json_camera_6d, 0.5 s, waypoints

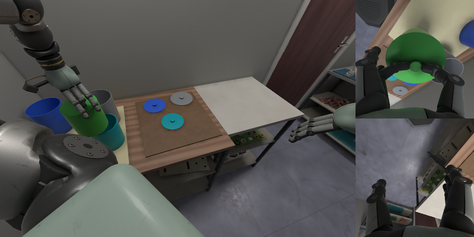R 415 81 381, 0 71 71, -76 -46 46, 126, tips 0 -75 145, 23 74 147, 0 74 147, -23 74 147. L -372 -54 514, -1 70 71, -84 -39 37, 20, tips 0 21 128, 23 -78 145, 0 -16 130, -23 -78 145. Base. Head 40 45. Camera 630, 0 -70 -71
{"right": {"position": [0.415, 0.081, 0.381], "rotation": [-0.645, 0.542, -0.539, -0.765, -0.456, 0.455], "gripper": 0.126, "thumb": [0.000, -0.075, 0.145], "index": [0.023, 0.074, 0.147], "middle": [0.000, 0.074, 0.147], "ring": [-0.023, 0.074, 0.147]}, "left": {"position": [-0.372, -0.054, 0.514], "rotation": [-0.535, 0.597, -0.597, -0.845, -0.386, 0.371], "gripper": 0.020, "thumb": [0.000, 0.021, 0.128], "index": [0.023, -0.078, 0.145], "middle": [0.000, -0.016, 0.130], "ring": [-0.023, -0.078, 0.145]}, "base": [0.000, 0.000, 0.000], "head": [0.699, 0.787]}

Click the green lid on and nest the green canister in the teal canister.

{"right": {"position": [0.415, 0.081, 0.381], "rotation": [-0.645, 0.542, -0.539, -0.765, -0.457, 0.455], "gripper": 0.126, "thumb": [0.000, -0.075, 0.145], "index": [0.023, 0.074, 0.147], "middle": [0.000, 0.074, 0.147], "ring": [-0.023, 0.074, 0.147]}, "left": {"position": [-0.325, -0.050, 0.521], "rotation": [-0.568, 0.586, -0.578, -0.823, -0.409, 0.394], "gripper": 0.005, "thumb": [0.000, 0.008, 0.122], "index": [0.023, -0.078, 0.145], "middle": [0.000, 0.007, 0.113], "ring": [-0.023, -0.078, 0.145]}, "base": [0.000, 0.000, 0.000], "head": [0.697, 0.787]}
